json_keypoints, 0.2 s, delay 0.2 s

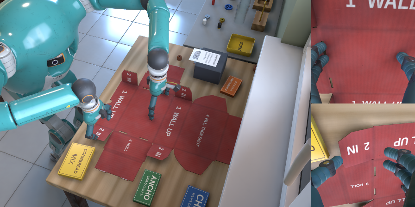R 491 -180 51, -2 15 -99, -19 97 15, 67, tips 0 -42 142, 12 41 143, -12 41 143. L 592 40 18, 1 0 -100, 18 -98 0, 116, tips 0 66 146, 12 -68 146, -12 -67 146. Base. Camera 1011 -631 1000, -34 53 -78, 84 54 0
{"right": {"points": [493.7, -198.4, 169.4, 499.3, -222.5, 44.2, 482.8, -138.4, 57.3], "thumb": [0.0, -42.5, 141.7], "index": [11.5, 41.2, 142.8], "middle": [-11.5, 41.4, 142.6]}, "left": {"points": [591.1, 40.5, 137.6, 605.0, -26.7, 17.8, 579.8, 107.3, 17.3], "thumb": [0.0, 66.3, 145.6], "index": [11.5, -67.6, 146.1], "middle": [-11.5, -66.8, 145.7]}, "base": [0.0, 0.0, 0.000]}

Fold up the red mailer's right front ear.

{"right": {"points": [496.6, -206.0, 143.2, 500.5, -219.5, 16.4, 484.3, -136.9, 36.6], "thumb": [0.0, -43.0, 141.7], "index": [11.5, 41.1, 142.9], "middle": [-11.5, 41.3, 142.7]}, "left": {"points": [591.4, 43.7, 120.7, 604.7, -22.9, 1.3, 579.7, 108.7, 0.2], "thumb": [0.0, 65.4, 146.1], "index": [11.5, -66.6, 146.3], "middle": [-11.5, -65.6, 146.8]}, "base": [0.0, -0.1, 0.000]}
